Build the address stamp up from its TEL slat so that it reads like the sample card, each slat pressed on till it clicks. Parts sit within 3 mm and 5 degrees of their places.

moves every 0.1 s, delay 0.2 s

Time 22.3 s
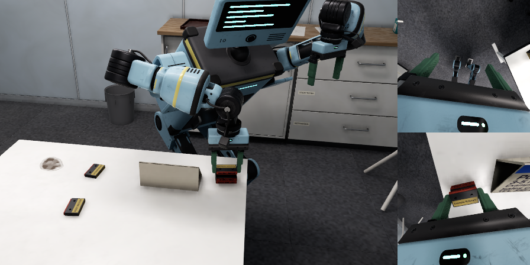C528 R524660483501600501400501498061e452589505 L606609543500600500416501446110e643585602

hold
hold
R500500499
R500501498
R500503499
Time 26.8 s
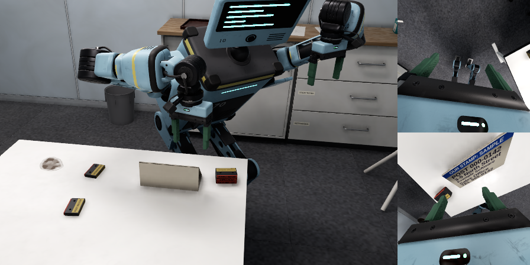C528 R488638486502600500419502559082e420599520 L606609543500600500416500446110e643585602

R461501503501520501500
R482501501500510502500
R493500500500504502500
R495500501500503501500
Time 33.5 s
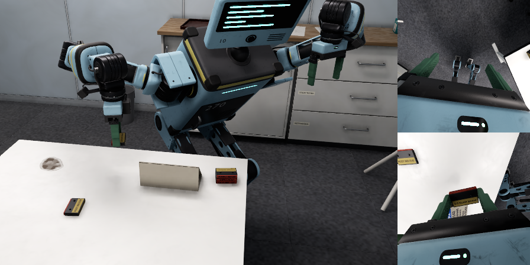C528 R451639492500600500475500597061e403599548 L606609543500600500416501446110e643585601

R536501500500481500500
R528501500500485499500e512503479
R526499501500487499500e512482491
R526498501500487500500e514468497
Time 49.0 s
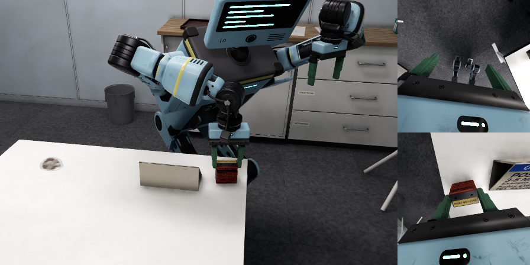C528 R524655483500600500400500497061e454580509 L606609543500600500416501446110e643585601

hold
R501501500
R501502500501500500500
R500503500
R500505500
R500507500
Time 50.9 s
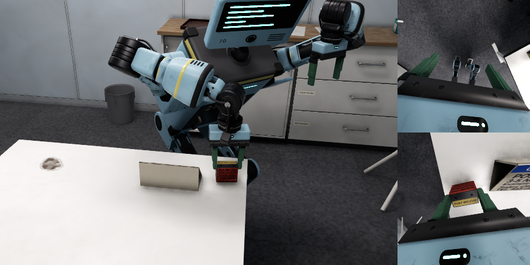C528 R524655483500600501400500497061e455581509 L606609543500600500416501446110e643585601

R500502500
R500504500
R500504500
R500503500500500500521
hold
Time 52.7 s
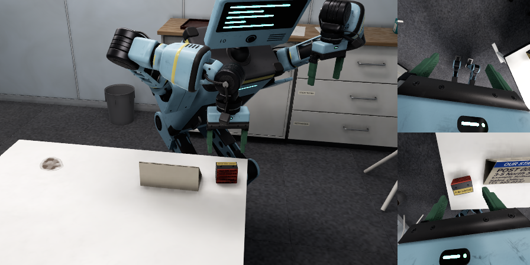C528 R521636483500600501400500497082e451576514 L606609543500600500416501446110e643585601

R495481500
R497491500
R499496500
hold
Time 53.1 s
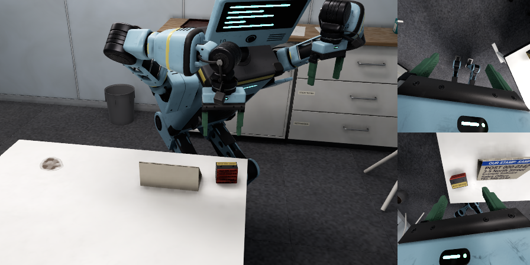C528 R518627483500600501400500497082e450574516 L606609543500600500416501446110e643585601

R500500500
hold
hold
hold
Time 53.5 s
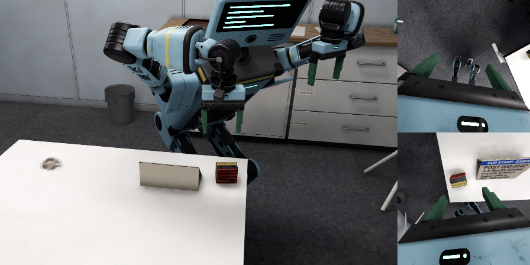C528 R518627483500600501400500497082e450574516 L606609543500600500416501446110e643585601

hold
hold
hold
hold
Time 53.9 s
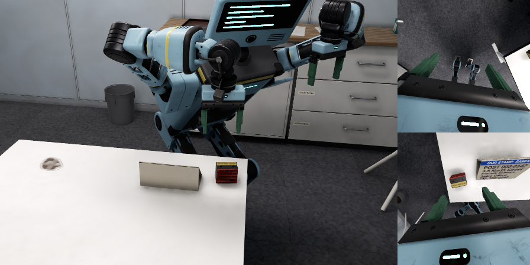C528 R518627483500600501400500497082e450574516 L606609543500600500416501446110e643585601

hold
hold
hold
hold
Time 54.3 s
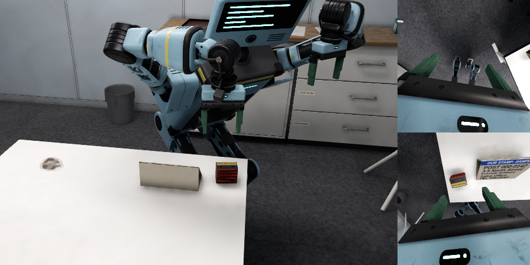C528 R518627483500600501400500497082e450574516 L606609543500600500416501446110e643585601

done
